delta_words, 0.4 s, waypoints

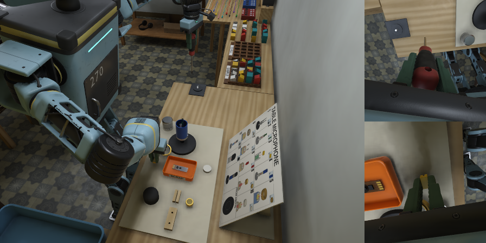R -132 849 617, 0 100 -1, -97 1 23, 11. L 35 526 1010, 1 100 0, -56 1 -83, 31. Base. Camera 889, -1 71 70, 100 2 0

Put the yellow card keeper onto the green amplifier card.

R right 63 up 124 away 66 tipnear 1 close 3 L right 0 close 31 B500500500
